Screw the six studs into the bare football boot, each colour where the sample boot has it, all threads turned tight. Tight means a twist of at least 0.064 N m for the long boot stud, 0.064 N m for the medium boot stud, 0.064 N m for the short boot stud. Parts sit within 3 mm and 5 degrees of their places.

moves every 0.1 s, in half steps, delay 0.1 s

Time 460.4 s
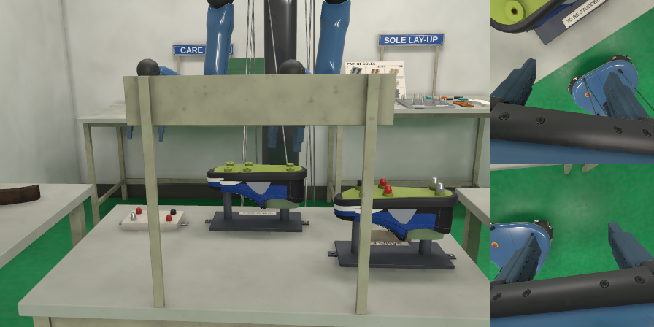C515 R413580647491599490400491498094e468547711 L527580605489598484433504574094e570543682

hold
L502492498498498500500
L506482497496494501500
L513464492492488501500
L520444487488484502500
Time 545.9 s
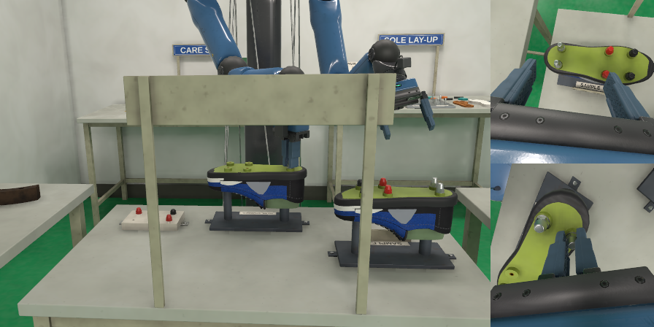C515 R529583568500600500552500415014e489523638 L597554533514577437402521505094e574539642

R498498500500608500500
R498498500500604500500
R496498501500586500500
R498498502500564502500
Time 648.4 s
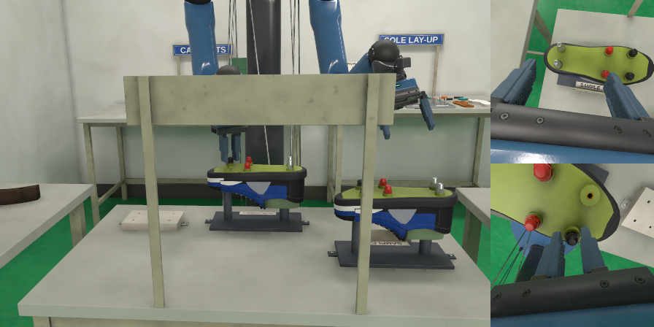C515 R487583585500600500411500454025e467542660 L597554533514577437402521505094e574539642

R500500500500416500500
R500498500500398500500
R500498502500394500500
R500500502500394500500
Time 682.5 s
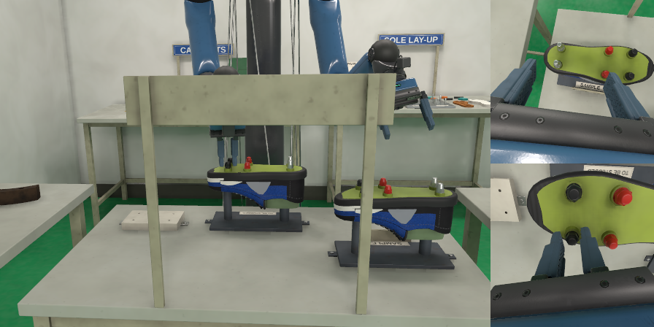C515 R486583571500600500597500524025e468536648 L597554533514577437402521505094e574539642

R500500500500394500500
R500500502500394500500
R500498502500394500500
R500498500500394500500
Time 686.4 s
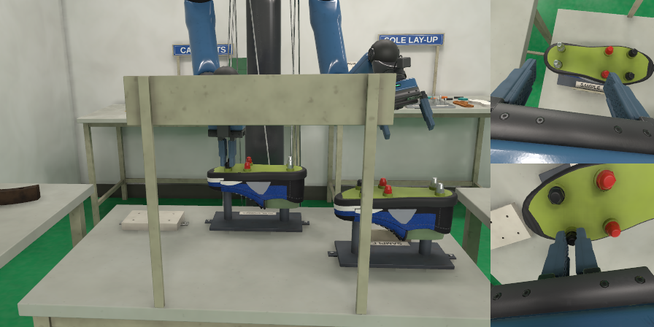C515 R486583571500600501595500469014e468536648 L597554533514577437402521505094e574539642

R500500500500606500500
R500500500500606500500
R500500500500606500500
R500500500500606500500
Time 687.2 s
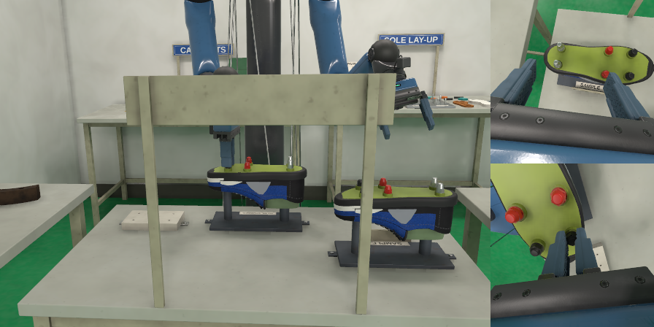C515 R486583571500600500465501406014e468536648 L597554533514577437402521505094e574539642

R500500500500606500500
R500500500500582502500
R500500500500538502500
R500500500500510500500
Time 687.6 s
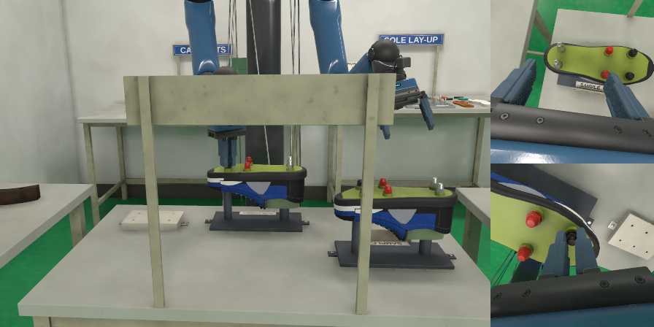C515 R486583571500600500411500454014e468536648 L597554533514577437402521505094e574539642

hold
hold
R500500500500498500511
hold
hold
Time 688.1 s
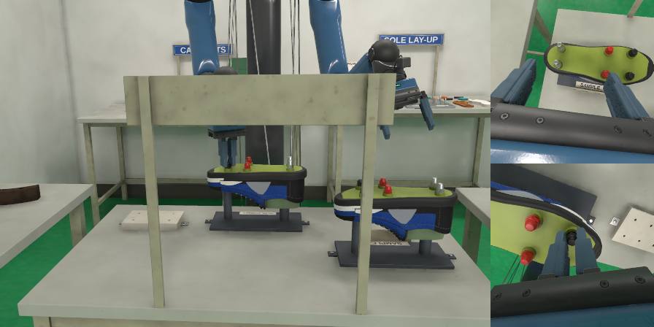C515 R486583571500600500409500458014e468536648 L597554533514577437402521505094e574539642

hold
hold
hold
R500500502500476500500
R500500502500434500500
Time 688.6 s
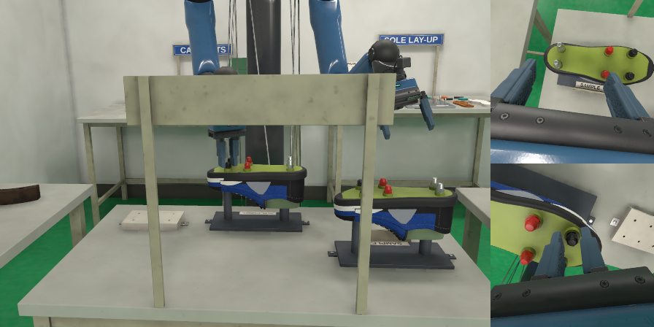C515 R486583571500600500410500457025e468536648 L597554533514577437402521505094e574539642

R500500500500406500500
R500498500500396500500
R500498500500394500500
R500500500500394500500
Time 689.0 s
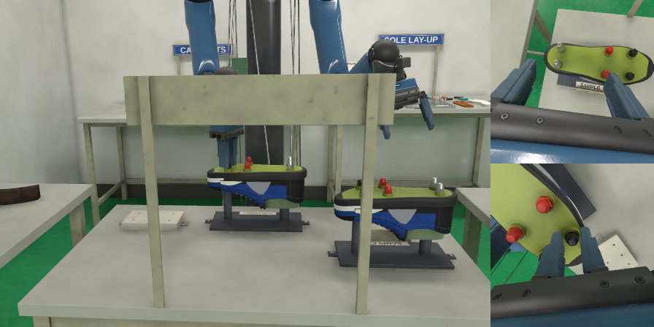C515 R486583571500600500452500412025e468536648 L597554533514577437402521505094e574539642

R500500500500394500500
R500500502500394500500
R500500502500394500500
R500500500500394500500
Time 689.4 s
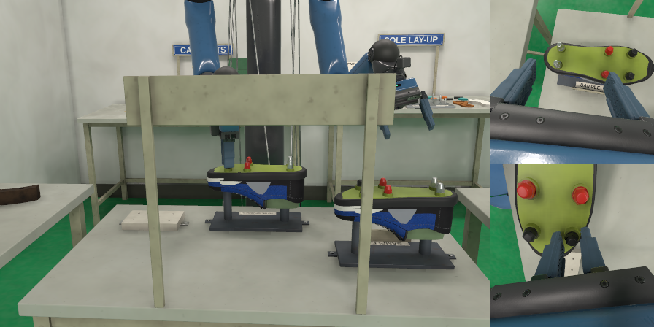C515 R486583571500600500530500405025e468536648 L597554533514577437402521505094e574539642

R500498500500394500500
R500498500502394500500
R500500500502394500500
R500500500500394500500
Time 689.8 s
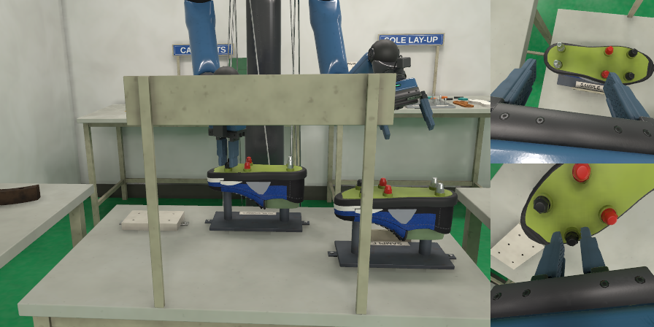C515 R486583571500600500590500456025e468536648 L597554533514577437402521505094e574539642

R500500500500394500500
R500498500500394500500
R500498500500394500500
R500500502500394500500
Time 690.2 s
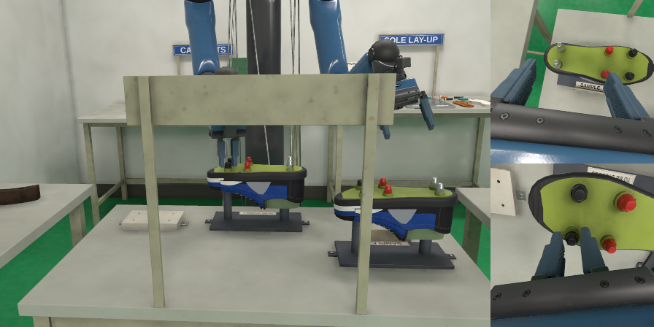C515 R486583571500600500594500534025e468536648 L597554533514577437402521505094e574539642

R500500502500394500500
R500500500500394500500
R498500500500396500500
R498498500500394500500
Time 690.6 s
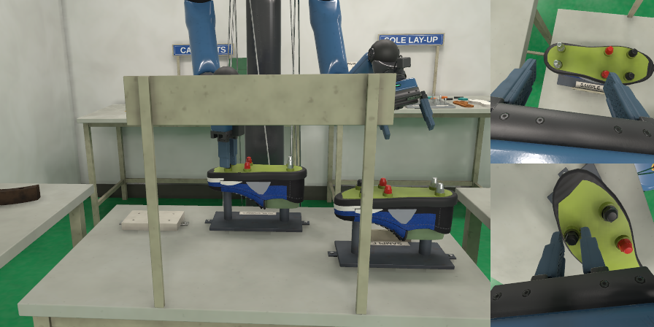C515 R486583571500600500540500591025e468536648 L597554533514577437402521505094e574539642

R500498500500394500500
R500500500500394500500
R500500502500394500500
R500500502500394500500
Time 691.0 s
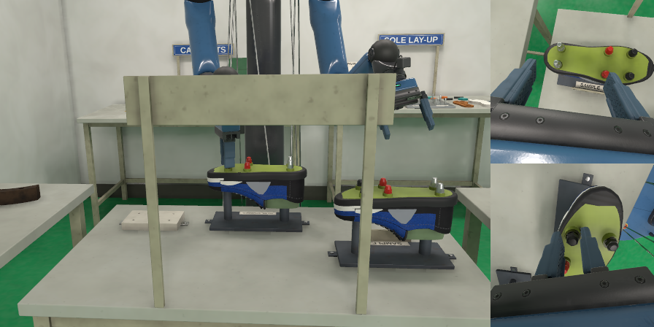C515 R486583571500600500462500593025e468536648 L597554533514577437402521505094e574539642

R500500500500418500500
R500500500500462500500
R500498500500490500500
hold
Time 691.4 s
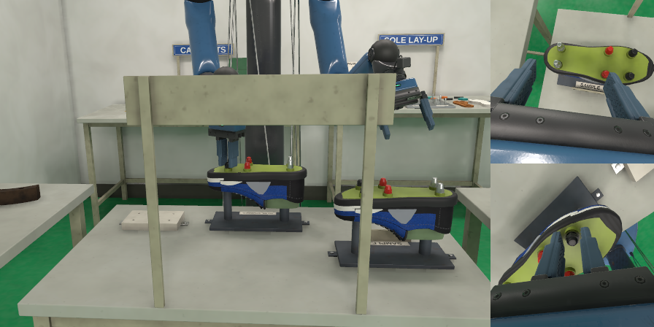C515 R486583571500600500418500557025e468536648 L597554533514577437402521505094e574539642

hold
R500500500500502500484
hold
R500500500500500500500
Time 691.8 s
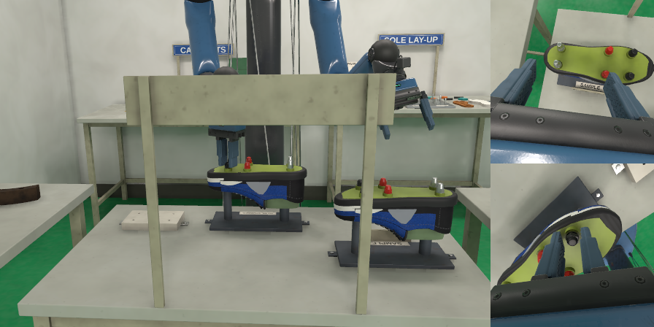C515 R486583571500600500418500557025e468536648 L597554533514577437402521505094e574539642

hold
hold
hold
R500498500500524500494
R500498500500566500500
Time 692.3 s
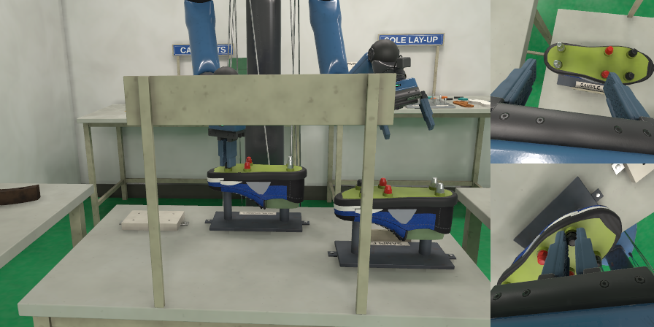C515 R486583571500600500418500557015e468536648 L597554533514577437402521505094e574539642

R500498500500596500500
R500498500500604500500
R500498500500606500500
R500500500500606500500
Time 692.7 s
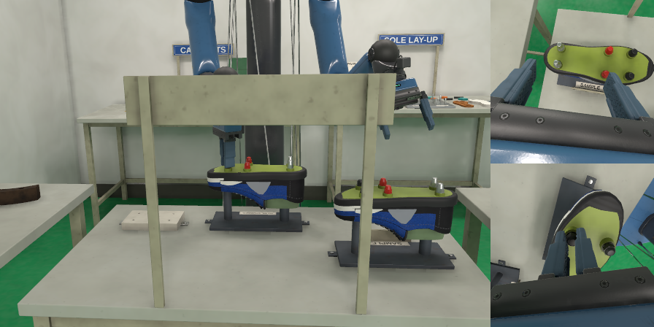C515 R486583571500600500467500595014e468536648 L597554533514577437402521505094e574539642

R500500500500606500500
R500500500500606500500
R500500500500606500500
R500500500500606500500
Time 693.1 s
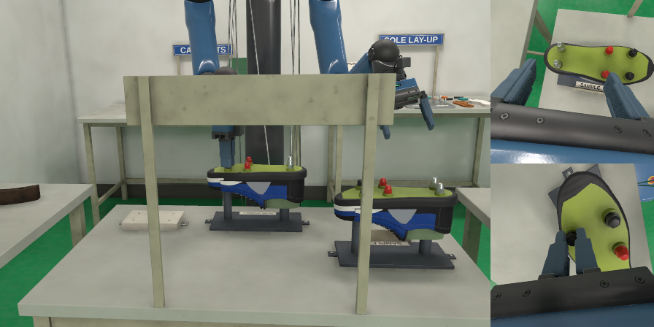C515 R486583571500600500546500589014e468536648 L597554533514577437402521505094e574539642

R500500500500606500500
R500500500500606500500
R500500500500606500500
R500500500500606500500
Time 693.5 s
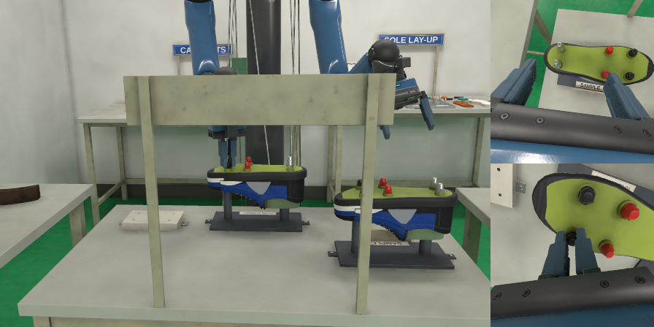C515 R486583571500600500596500529014e468536648 L597554533514577437402521505094e574539642

R500500500500606500500
R500500500500606500500
R500500500500606500500
R500500500500606500500
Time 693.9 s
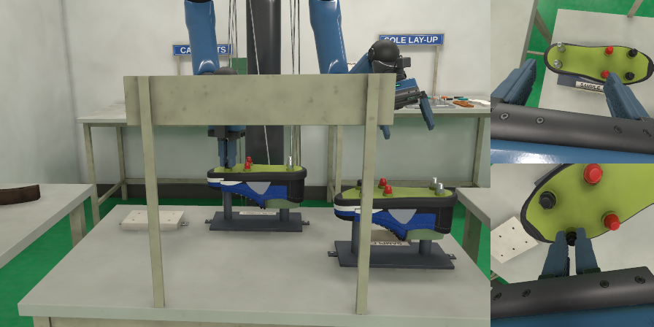C515 R486583571500600500587500451014e468536648 L597554533514577437402521505094e574539642

R500500500500606500500
R500500500500606500500
R500500500500606500500
R500500500500606500500
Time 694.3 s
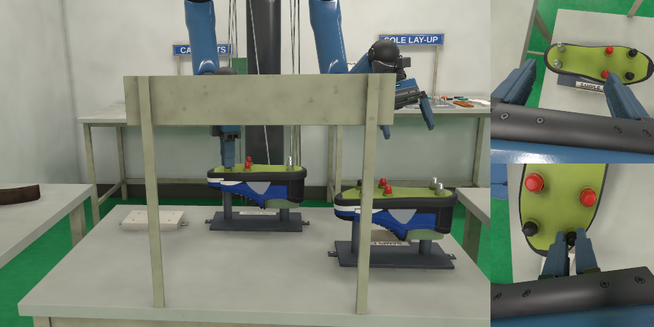C515 R486583571500600500525500403014e468536648 L597554533514577437402521505094e574539642

R500500500500606500500
R500500500500606500500
R500500500500606500500
R500500500500606500500
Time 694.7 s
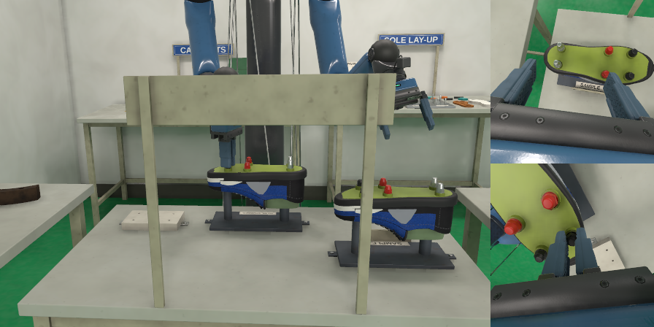C515 R486583571500600500447500415014e468536648 L597554533514577437402521505094e574539642

R500500500500582500500
R500500500500540500500
hold
hold
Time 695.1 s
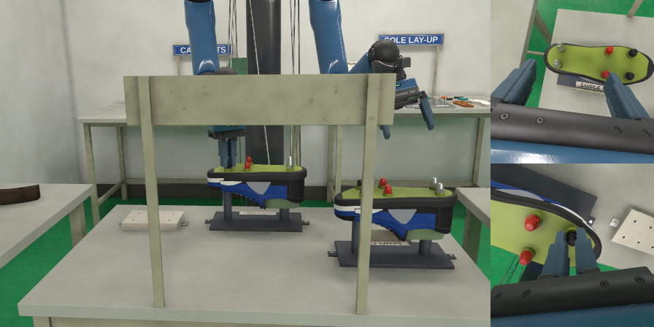C515 R486583571500600500410500457014e468536648 L597554533514577437402521505094e574539642

R500500500500498500511
hold
R500500500500500500500
hold
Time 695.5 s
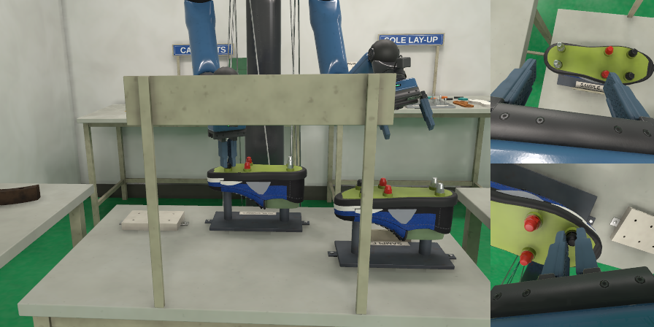C515 R486583571500600500410500457014e468536648 L597554533514577437402521505094e574539642

hold
hold
R500498502500492500500
R500498502500456500500
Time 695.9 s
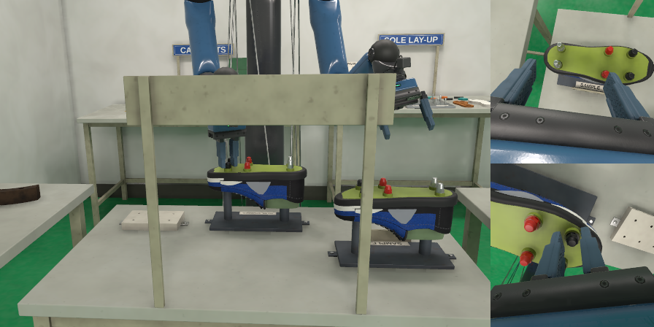C515 R486583571500600500409500458025e468536648 L597554533514577437402521505094e574539642

R500500500500416500500
R500500500500398500500
R500498500500394500500
R500498500500394500500
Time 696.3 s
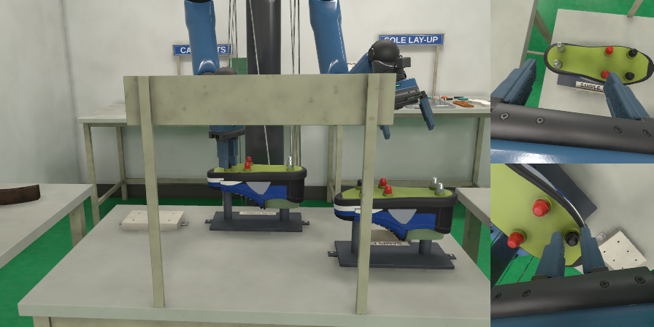C515 R486583571500600500443500418025e468536648 L597554533514577437402521505094e574539642

R500500500500394500500
R500500500500394500500
R500498502500394500500
R500498502500394500500
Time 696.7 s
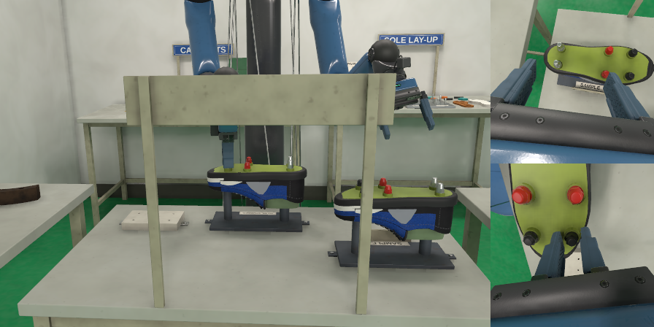C515 R486583571500600500520500402025e468536648 L597554533514577437402521505094e574539642

R500500500500394500500
R500500500500394500500
R500500500500394500500
R500500500500394500500
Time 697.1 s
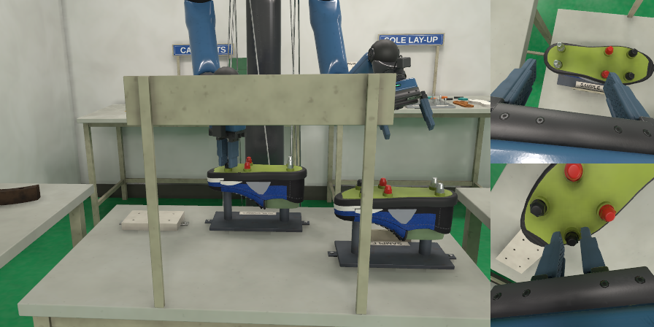C515 R486583571500600500585500447025e468536648 L597554533514577437402521505094e574539642

R500500500500394500500
R500498502500394500500
R500498502500394500500
R500500500500394500500
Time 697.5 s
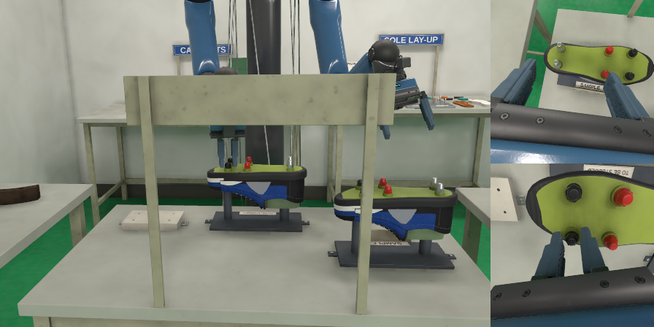C515 R486583571500600500597500524025e468536648 L597554533514577437402521505094e574539642

R498500500500394502500
R498500500500394502500
R500500500500394500500
R500498500500394500500
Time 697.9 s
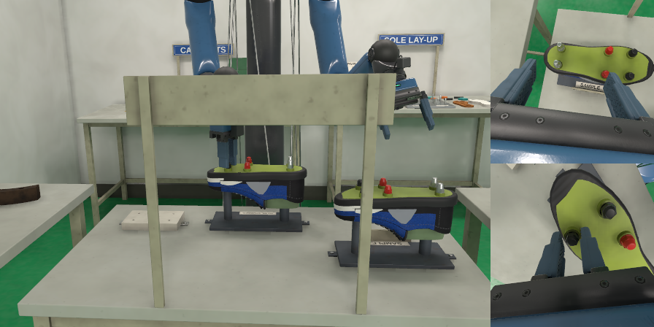C515 R486583571500600500549500587025e468536648 L597554533514577437402521505094e574539642

R500498500500394500500
R500500502500394500500
R500500502500394500500
R500500500500394500500
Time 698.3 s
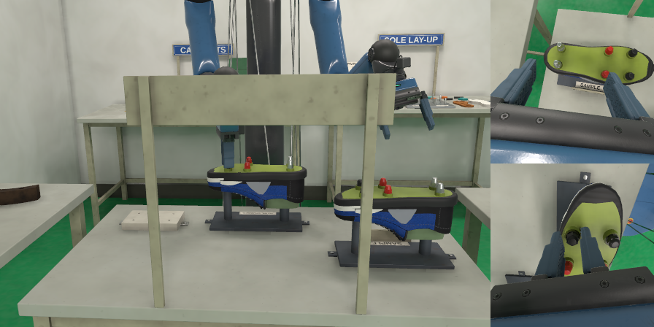C515 R486583571500600500472500596025e468536648 L597554533514577437402521505094e574539642

R500498500500402500500
R500498500500440500500
R500500500500478500500
hold
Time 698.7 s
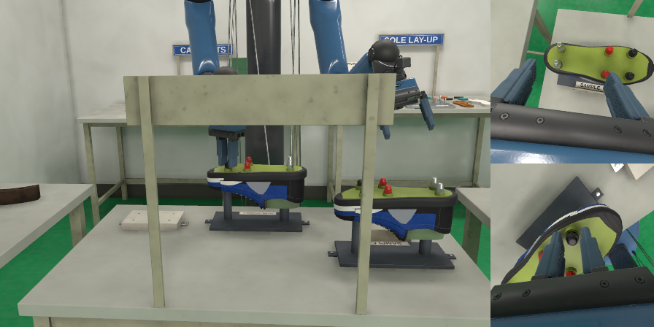C515 R486583571500600500419500559025e468536648 L597554533514577437402521505094e574539642

hold
R500498500500500500484
hold
hold
hold
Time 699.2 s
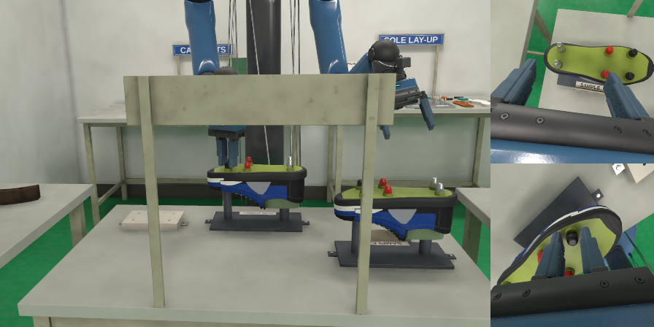C515 R486583571500600500418500557022e468536648 L597554533514577437402521505094e574539642

hold
hold
R500500500500508500494
R500500500500546500500
